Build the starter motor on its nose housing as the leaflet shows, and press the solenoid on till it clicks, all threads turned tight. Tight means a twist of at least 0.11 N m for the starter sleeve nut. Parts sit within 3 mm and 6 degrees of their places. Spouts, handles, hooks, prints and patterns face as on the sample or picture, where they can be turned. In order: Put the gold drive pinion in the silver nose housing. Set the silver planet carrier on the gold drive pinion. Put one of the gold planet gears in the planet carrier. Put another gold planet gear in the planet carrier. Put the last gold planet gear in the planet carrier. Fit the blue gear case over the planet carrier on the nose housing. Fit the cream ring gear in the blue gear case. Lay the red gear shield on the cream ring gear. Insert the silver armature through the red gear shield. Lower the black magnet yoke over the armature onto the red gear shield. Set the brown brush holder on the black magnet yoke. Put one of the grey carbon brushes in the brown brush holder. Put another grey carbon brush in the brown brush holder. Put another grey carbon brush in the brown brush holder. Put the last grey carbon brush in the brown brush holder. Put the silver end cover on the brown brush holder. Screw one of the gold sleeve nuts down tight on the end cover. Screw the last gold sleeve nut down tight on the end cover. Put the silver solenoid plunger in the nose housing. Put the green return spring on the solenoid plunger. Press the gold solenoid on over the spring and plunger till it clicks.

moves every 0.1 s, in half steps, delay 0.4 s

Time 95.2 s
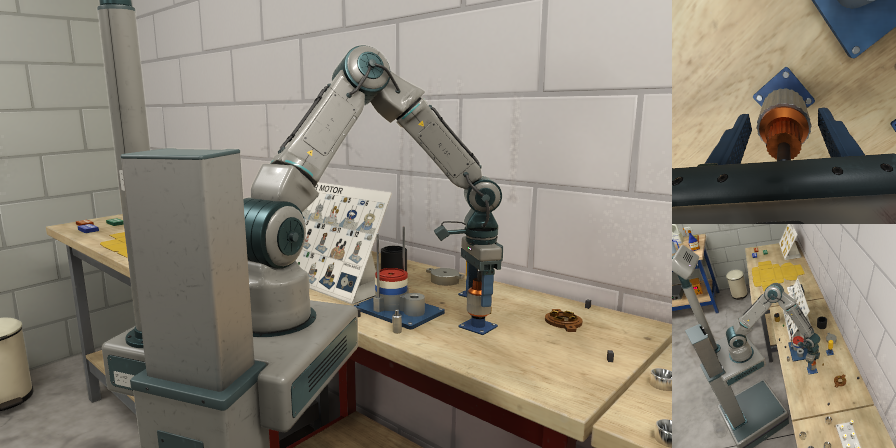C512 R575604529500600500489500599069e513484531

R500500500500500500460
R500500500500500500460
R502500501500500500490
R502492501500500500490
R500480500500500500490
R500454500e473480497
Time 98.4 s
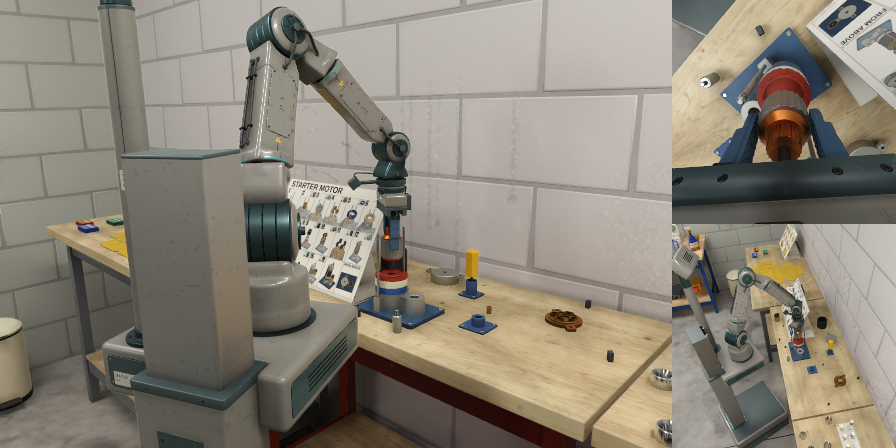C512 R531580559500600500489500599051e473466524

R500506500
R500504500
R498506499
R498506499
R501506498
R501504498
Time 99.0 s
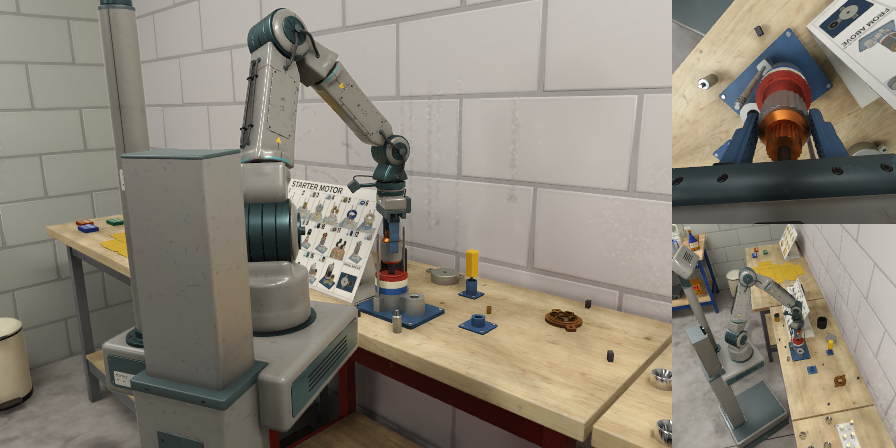C512 R531583559500600500489500599051e473467526

R500504500
R500504500
R500506500
R498506499
R498504499
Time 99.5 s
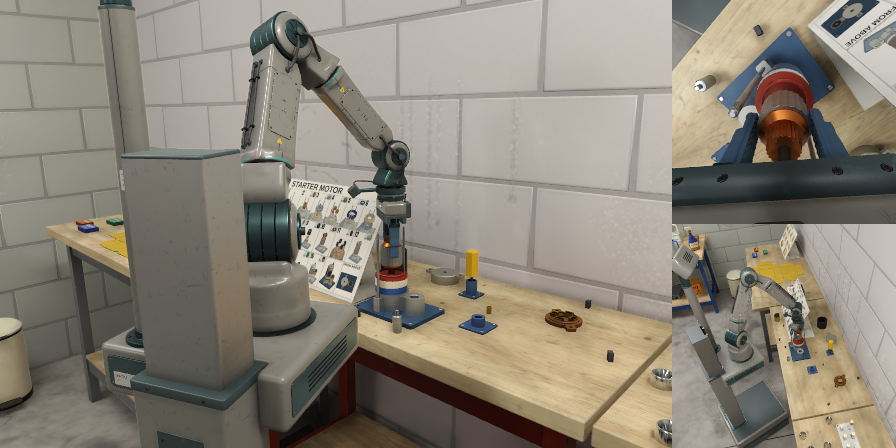C512 R531585559500600500489500599051e474468528

R500504500
R500504500
R499504502495500497500
R498504503489500491500
R495506504486500488500
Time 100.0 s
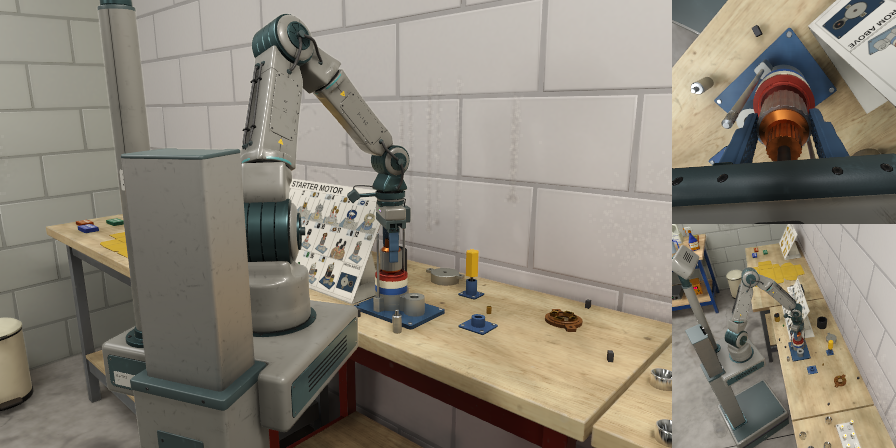C512 R530588559500600500489500599051e475469529

R495506504488500489500
R500496500500500500500
hold
hold
R501496498500500500500
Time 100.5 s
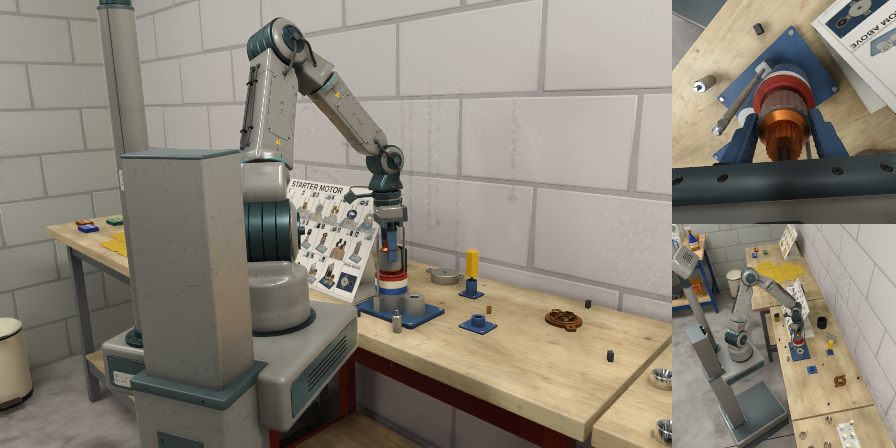C512 R529588560506599492489509599051e469471533

hold
R500494500
R500500500500500500520
hold
hold
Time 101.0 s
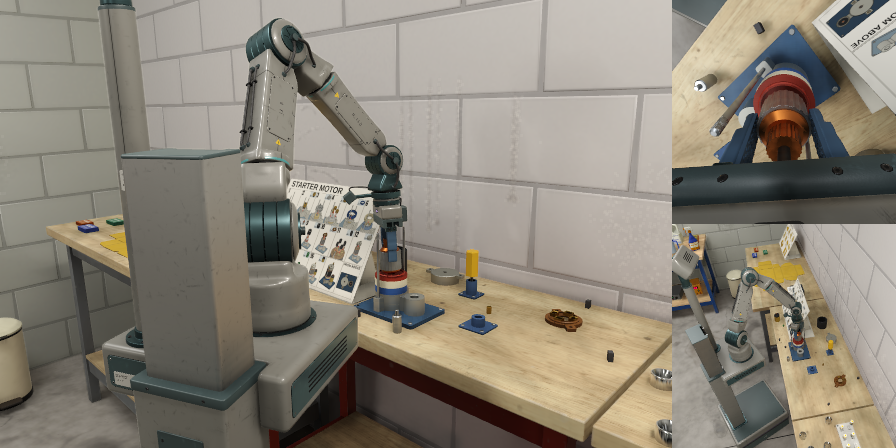C512 R530588560504600494489506599051e471470532

hold
hold
hold
R500488500
R500474500
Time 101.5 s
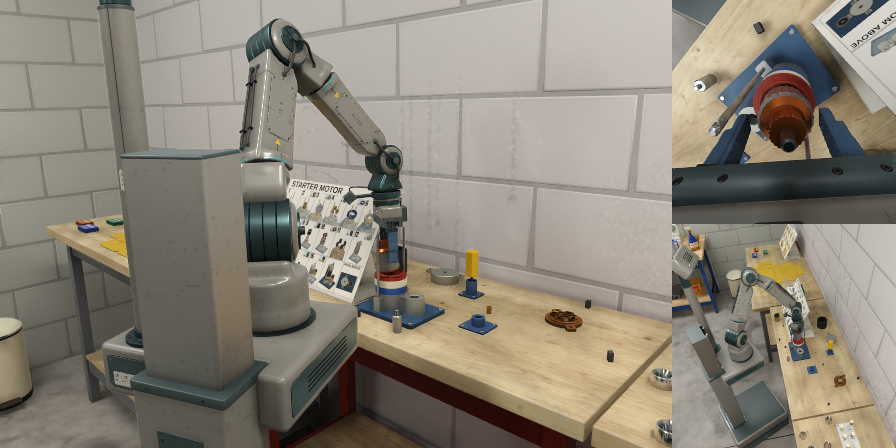C512 R530588560504600494489506599071e471470532

R500454500
R500436500
R500420500
R501416498
R501426498
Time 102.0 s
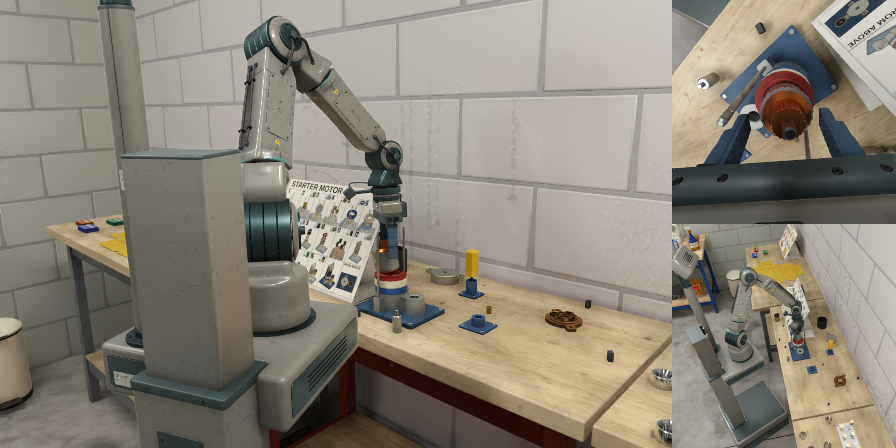C512 R530583560504600494489506599071e470468529

R500442500
R500460500
R500476500
R502490501
hold
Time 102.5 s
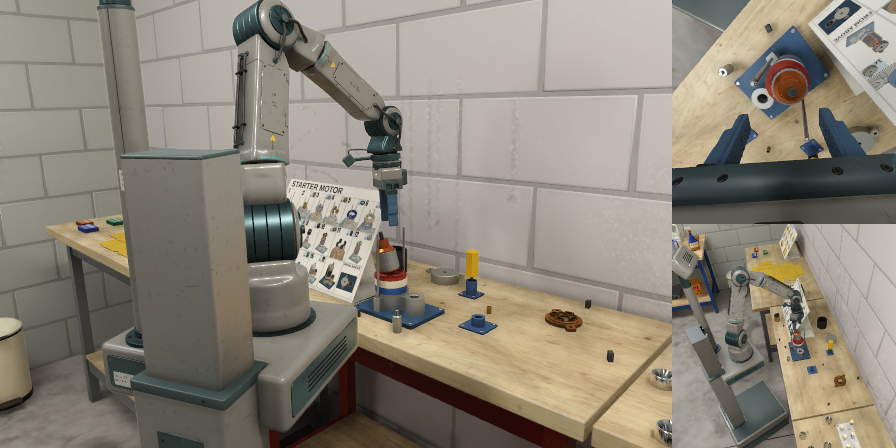C512 R530564559504600494489506599071e468462516

R500500500
hold
B500500499
B503500490
B509500473
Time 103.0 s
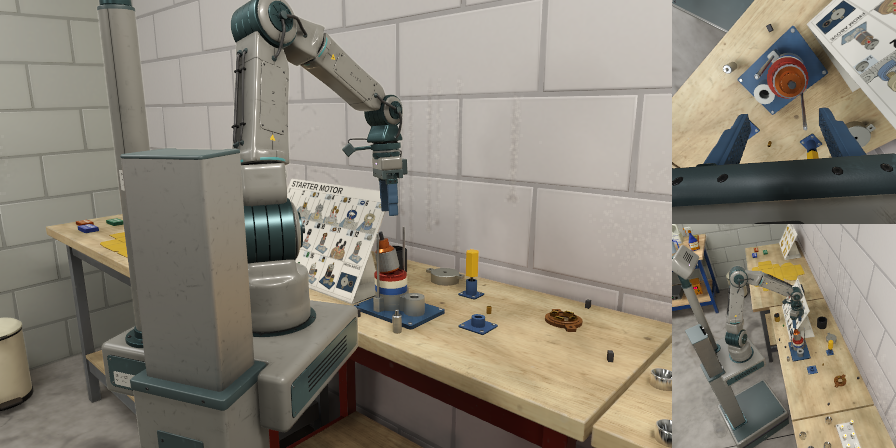C512 R530560560504600494489506599071e468461514

B515499453
R504502500 B519499441
B520499437
B519499443
B516499453
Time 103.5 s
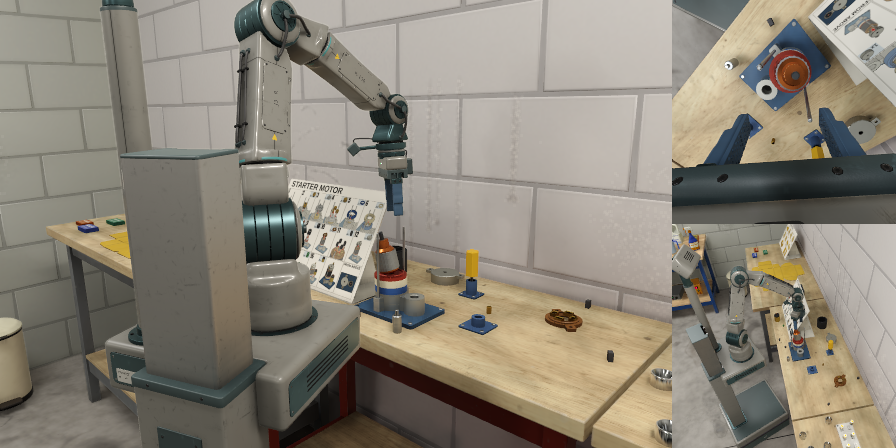C512 R540560556504600494498506600071e472461516

B511500470
B504500488
R497498501
hold
hold
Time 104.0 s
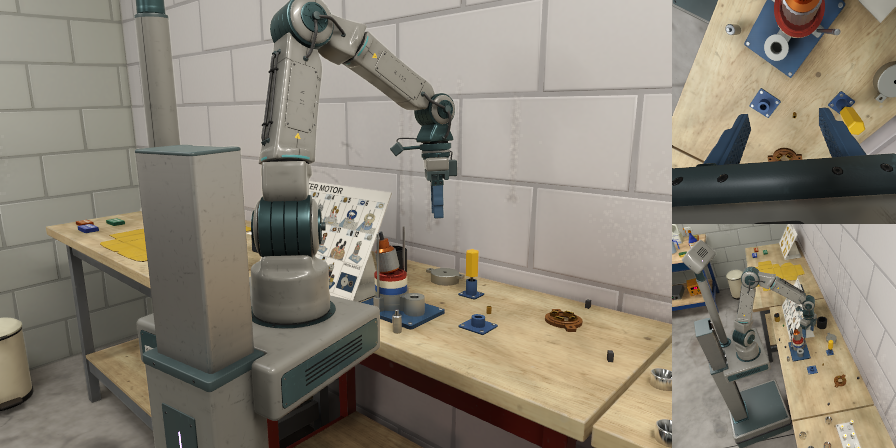C512 R558561549502600493515506599071e486461521

hold
hold
R499500502500500500524
R504504512
R507508528500498500500
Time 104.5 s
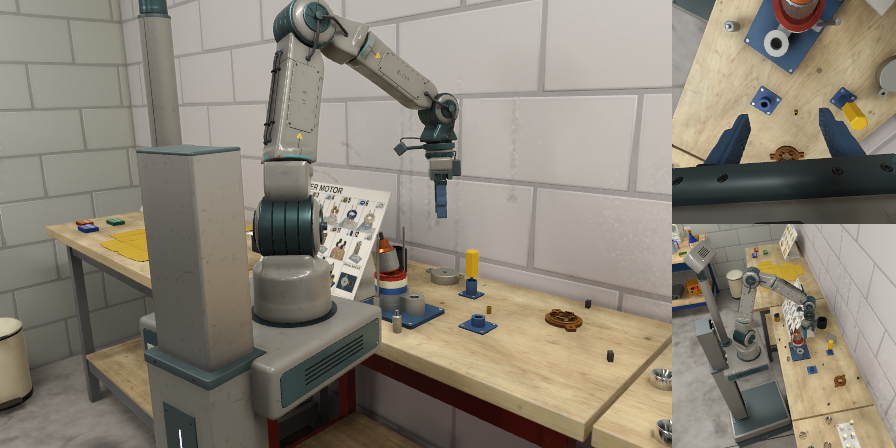C512 R558560549502600493515506599071e486461521

R511514554502494501500
R512520582502492501500
R511526599502492501500
R506530608504492501500
R499532609504490501500
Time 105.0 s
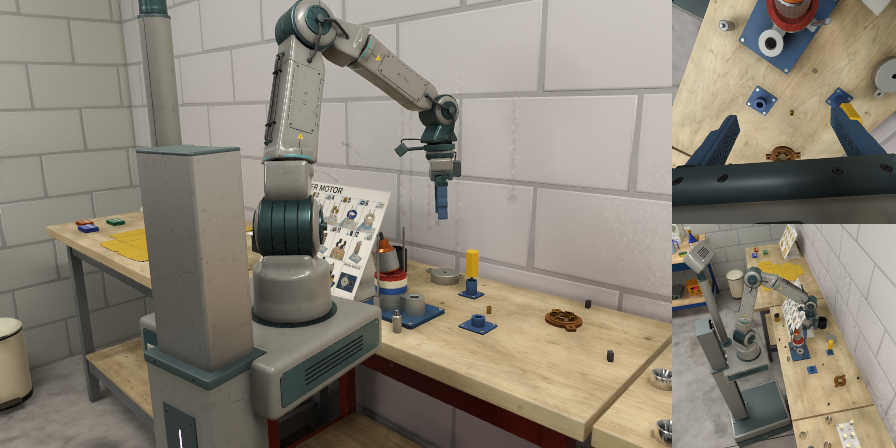C512 R559562555502600494513506599095e487463526

R494532610504490501500
R488534610504490501500
R482534608504490501500
R475536605504490501500e498548556
R469536604504490501500
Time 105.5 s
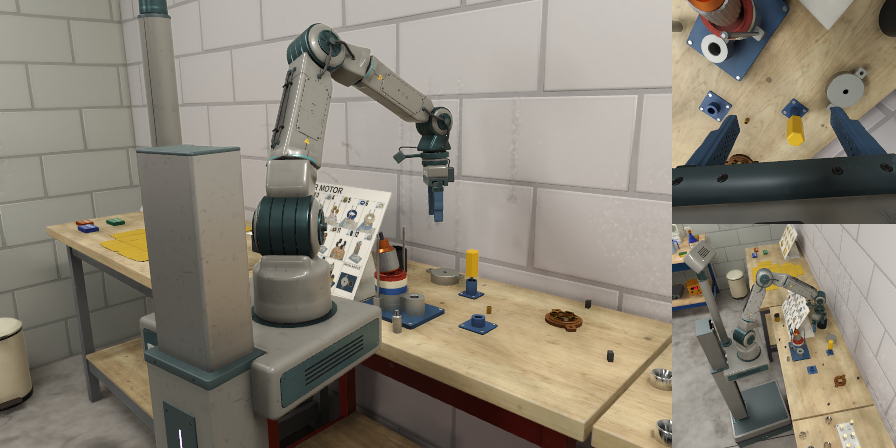C512 R560570583502600496505504600095e491474545

R461540603504490501500
R458542598504492501500
R456546591502492501500
R455548584502492501500
R458548566504492501500
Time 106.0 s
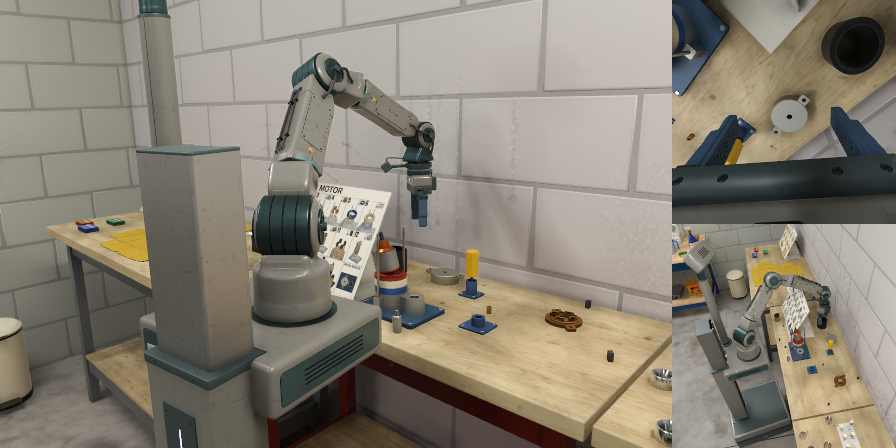C512 R553579611501600498496502600095e491487559

R469544547
R483536524
R492526510
R497512503
R500502500500498500500
